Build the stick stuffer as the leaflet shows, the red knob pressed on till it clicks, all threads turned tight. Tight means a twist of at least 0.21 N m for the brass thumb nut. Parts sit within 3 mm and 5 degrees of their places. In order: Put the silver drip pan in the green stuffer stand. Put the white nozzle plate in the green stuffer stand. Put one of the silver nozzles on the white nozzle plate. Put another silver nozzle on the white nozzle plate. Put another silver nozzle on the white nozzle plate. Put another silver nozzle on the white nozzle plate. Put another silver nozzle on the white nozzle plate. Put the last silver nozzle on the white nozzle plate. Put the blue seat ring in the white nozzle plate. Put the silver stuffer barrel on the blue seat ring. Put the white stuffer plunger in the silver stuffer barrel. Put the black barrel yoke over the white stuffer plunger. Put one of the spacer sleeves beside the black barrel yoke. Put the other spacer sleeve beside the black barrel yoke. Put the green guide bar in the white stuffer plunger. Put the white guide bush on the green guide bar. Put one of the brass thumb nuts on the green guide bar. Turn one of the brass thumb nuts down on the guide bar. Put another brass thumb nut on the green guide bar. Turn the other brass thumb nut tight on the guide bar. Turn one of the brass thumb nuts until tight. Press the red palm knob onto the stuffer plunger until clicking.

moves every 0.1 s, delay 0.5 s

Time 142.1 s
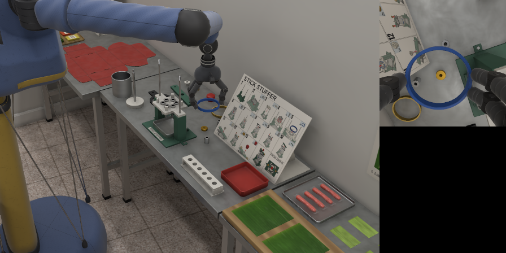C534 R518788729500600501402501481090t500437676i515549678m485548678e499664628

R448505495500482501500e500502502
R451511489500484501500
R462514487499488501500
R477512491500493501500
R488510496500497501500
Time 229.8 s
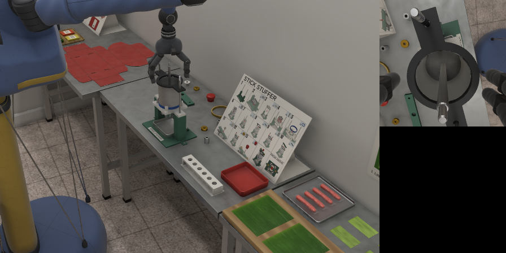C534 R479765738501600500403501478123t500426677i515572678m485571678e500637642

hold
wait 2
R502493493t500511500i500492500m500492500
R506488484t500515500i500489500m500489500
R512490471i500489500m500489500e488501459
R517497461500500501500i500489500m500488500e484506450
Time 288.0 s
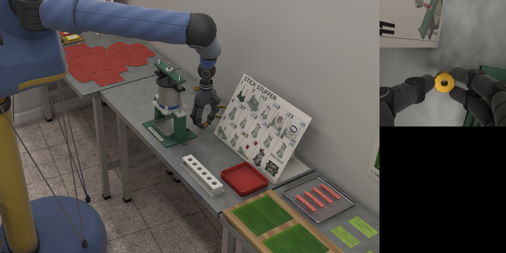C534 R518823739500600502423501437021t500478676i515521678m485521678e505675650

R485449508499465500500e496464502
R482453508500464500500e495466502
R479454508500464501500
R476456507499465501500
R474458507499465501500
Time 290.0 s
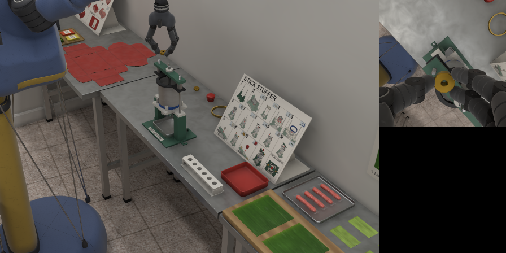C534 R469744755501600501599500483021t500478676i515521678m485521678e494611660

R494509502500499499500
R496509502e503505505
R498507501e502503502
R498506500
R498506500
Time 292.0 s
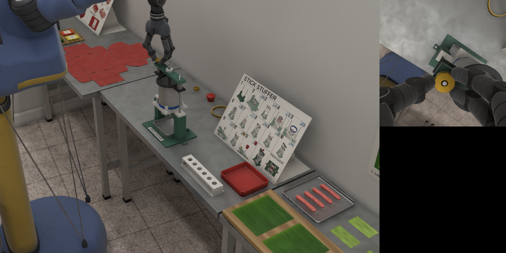C534 R466753756500600501584500445020t500478676i515521678m485521678e498617665

R499499501500547500500
R499499501500547500500e503508493
R499499501500548500500
R498499501500548500500e502507495
R498499500500547500500
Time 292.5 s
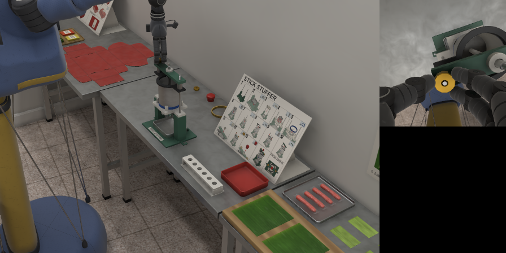C534 R466753756500600500510500400020t500478676i515521678m485521678e498620665

R498499500500547499500e502507494
R498499500500547499500
R498499500500547500500e502508493
R498499500500548500500
R498499500500548500500e502508493
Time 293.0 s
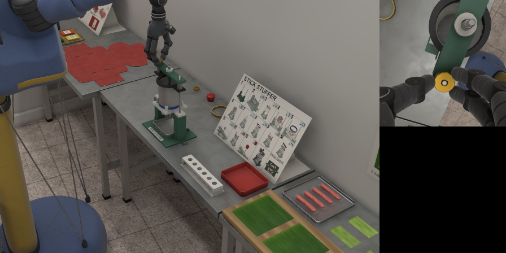C534 R467753756499600500428500430020t500478676i515521678m485520678e500623663

R498499500500547500500
R497499500500547500500e501506494
R497499500500548500500
R497499500500548500500e501507495
R497499500500547500500
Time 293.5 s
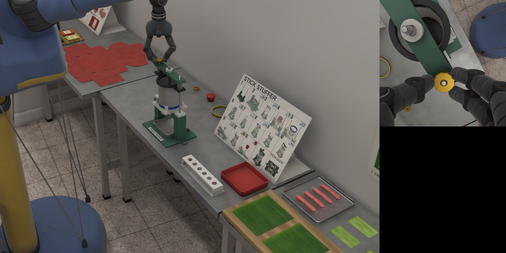C534 R467754755499600501401499512020t500477677i515520678m485520678e500626662

R497499500500547500500e501506495
R497499500500547500500
R496499501500547500500
R496499501500548500500e501506497
R496499501500548500500e501505497
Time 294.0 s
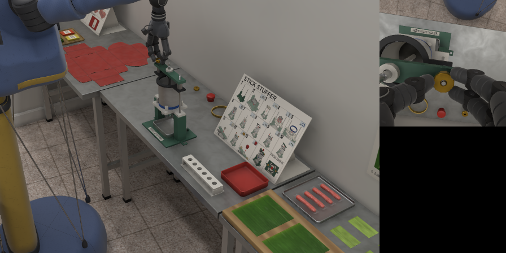C534 R467754755499600501447498585020t500477677i515520678m485520678e501628660

R496499501500547500500e501507497
R496499501500541500500e501507496
R496499501500524500500e501505497
hold
hold
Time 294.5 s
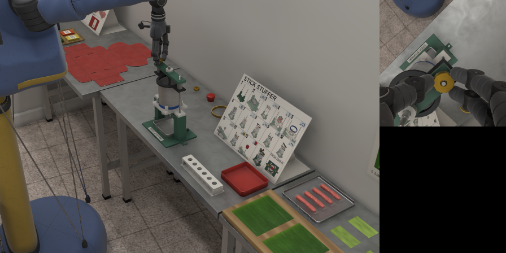C534 R467754755500600502533499594020t500477677i515520678m485520678e502631659

R497499501
Rt500509497i500494498m500493498
R497499501500498500500t500502499i500499499m500498499
R497499501500494500500t500499500i500501500m500501500
R498498502500482500500t500497500i500502500m500502500
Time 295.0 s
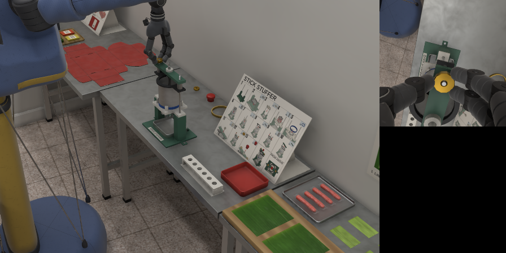C534 R467754755500600502573499568020t500477677i515520678m485520678e502632659

R498498502499470500500t500496500i500503500m500503500e500498498
R499498501499460500500t500495500i500506500m500506500
R499499500500455500500t500494500i500506500m500507500e498497498
R499499500500453500500t500497500m500505500
R499498500500453500500
R499498501500453500500e499497498
R500499501500452500500
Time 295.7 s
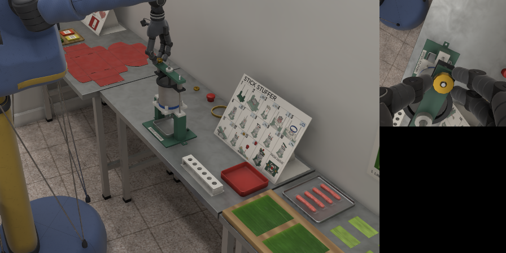C534 R466753755500600501554499584027t500474677i515523678m485523679e502631660

R499499501500452500500e498496499
R499499501500453500500
R499498501500453500500
R499499501500453500500m500499500e499497500
R499499501500453500500
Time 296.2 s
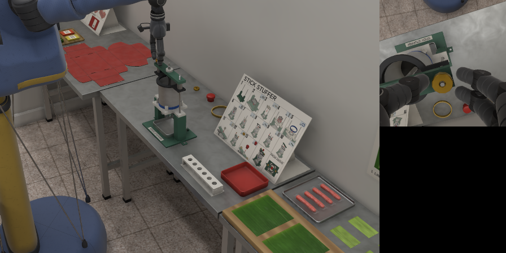C534 R466753755500600501470499595037t500469677i515529678m485529679e501629660

R498498501500452499500
R498499501500452499500e498495501
R498499501500453500500
R498498501500453500500
R499499500500453500500e499497498
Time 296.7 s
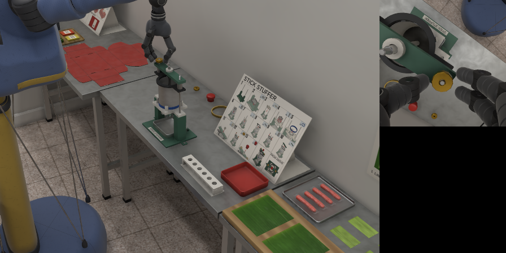C534 R467753755499600501407499536037t500469677i515529678m485529679e501627661

R499499500500453500500
R498498501500453500500
R498498501500452500500e498497499
R498499501500452500500
R498499501500453500500e499496498
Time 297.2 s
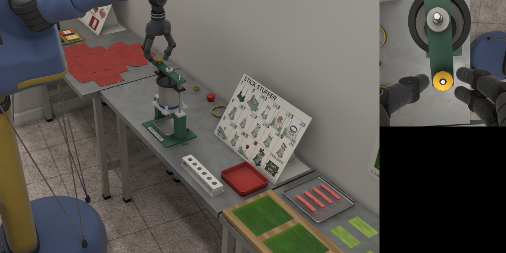C534 R467753756500600501414500450037t500469677i515529678m485529678e500624662

R498499500500453500500
R498499500500453500500e499496499
R498499500500453500500
R498498501500452500500
R498498500500452500500e498496499
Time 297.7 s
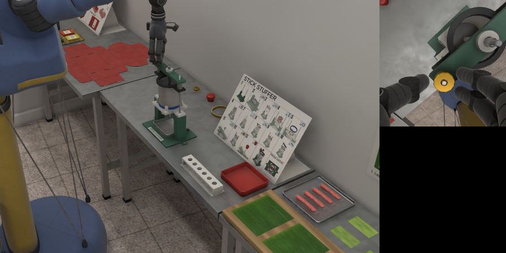C534 R467753756500600501485501401037t500469677i515529678m485529678e499621663

R499498500500453500500
R499499500500453500500e498496498
R498499500500453500500
R498499500500453500500
R498499500500456500500e499497499
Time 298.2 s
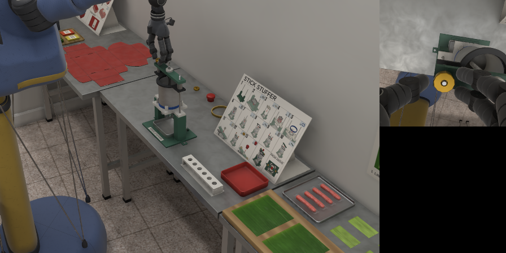C534 R466753756500600501568501427037t500469677i515529678m485529678e498619664

R499500500500472500500
R499499501
R498499501500499500500
hold
Rt500505500i500495500m500495500
